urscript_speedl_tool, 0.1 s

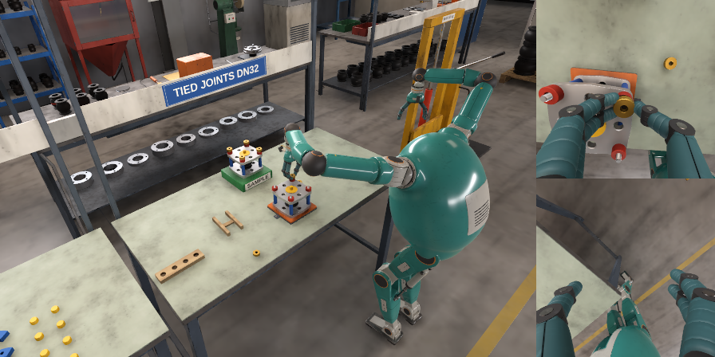R 751 891 1824, 1 100 0, 100 -1 -3, 121, tips 0 -70 145, 12 68 146, -12 68 147. L 69 970 1421, 0 100 1, 74 0 68, 18, tips 0 18 145, 12 -17 146, -12 -18 146. Base. Camera 1111, -3 57 82, 100 5 0

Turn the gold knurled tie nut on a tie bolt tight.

speedl(in_tool([0.000, 0.000, 0.000, 0.00, 0.00, 0.00]), a=5) # right
rq_move(12) # right
set_thumb([0.000, 0.000, 0.000]) # right
set_index([0.000, 0.000, 0.000]) # right
set_middle([0.000, 0.000, 0.000]) # right
speedl(in_tool([-0.001, 0.003, 0.000, -0.02, 0.01, 0.29]), a=5) # left
rq_move(249) # left
set_thumb([0.000, 0.000, 0.000]) # left
set_index([0.000, 0.000, 0.000]) # left
set_middle([0.000, 0.000, 0.000]) # left
set_base([0.000, 0.000, 0.00])
